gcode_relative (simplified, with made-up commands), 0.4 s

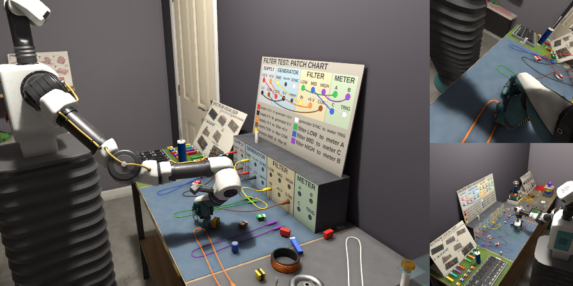R 371 -442 15, -26 3 -97, 13 99 0, 10, tips 18 29 106, 17 65 107, 6 43 74, -10 40 66, -22 40 59. Base. Camera -104 -1295 637, 52 80 -32, 83 -55 -3

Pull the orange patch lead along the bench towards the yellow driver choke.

G91 G1 X-4.8 Y0.7 Z-17.7 A0.0 B0.0 C0.0 S10.2
